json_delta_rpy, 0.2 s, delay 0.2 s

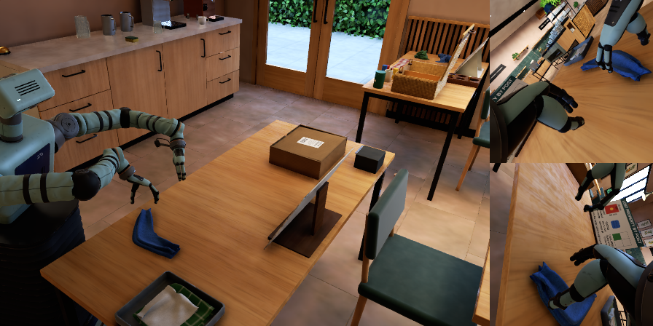R 454 152 71, 8 -27 -96, 96 28 0, 76, tips 13 -5 104, 18 84 105, 3 83 105. L 558 283 112, 8 -15 -98, -49 85 -17, 19, tips 13 -24 105, 17 -55 105, 3 -55 105. Base. Camera 1017 -1014 968, -13 86 -50, 99 16 2

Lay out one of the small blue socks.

{"right": {"position": {"x": -0.3, "y": -0.7, "z": -14.3}}}
